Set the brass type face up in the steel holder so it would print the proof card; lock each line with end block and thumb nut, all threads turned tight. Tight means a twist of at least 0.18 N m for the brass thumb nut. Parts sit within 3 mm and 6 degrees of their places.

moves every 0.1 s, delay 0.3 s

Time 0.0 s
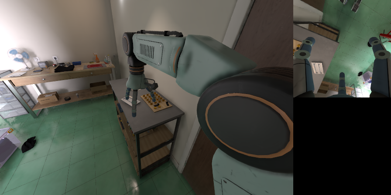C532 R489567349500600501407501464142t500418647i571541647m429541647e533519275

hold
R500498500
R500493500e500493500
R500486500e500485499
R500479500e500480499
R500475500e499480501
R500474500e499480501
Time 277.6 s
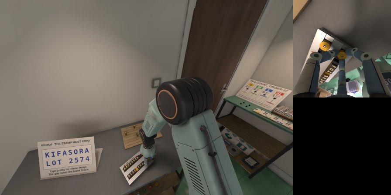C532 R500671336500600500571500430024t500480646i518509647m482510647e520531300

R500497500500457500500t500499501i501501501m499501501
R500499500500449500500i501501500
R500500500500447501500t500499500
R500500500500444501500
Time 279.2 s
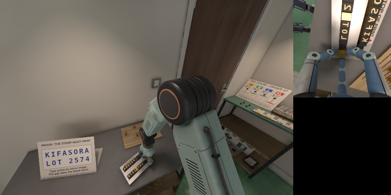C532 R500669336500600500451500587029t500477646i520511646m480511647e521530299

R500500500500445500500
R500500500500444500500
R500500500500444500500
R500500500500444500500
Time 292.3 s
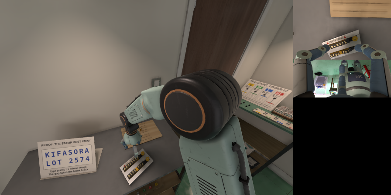C532 R477641337500600500599500486073t500455647i539522647m461522647e520523286

hold
hold
hold
hold
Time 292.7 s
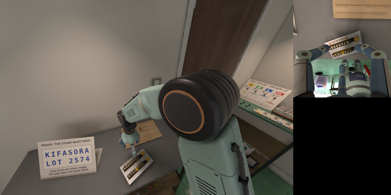C532 R476640338500600500599500486073t500455647i539522647m461522647e520523286

hold
hold
hold
hold
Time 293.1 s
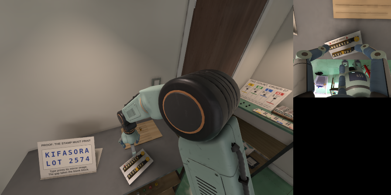C532 R476640338500600500599500486073t500455647i539522647m461522647e520523286

hold
hold
hold
hold
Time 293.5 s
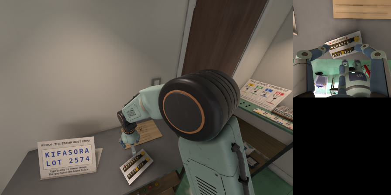C532 R476640338500600500599500486073t500455647i539522647m461522647e520523286

done
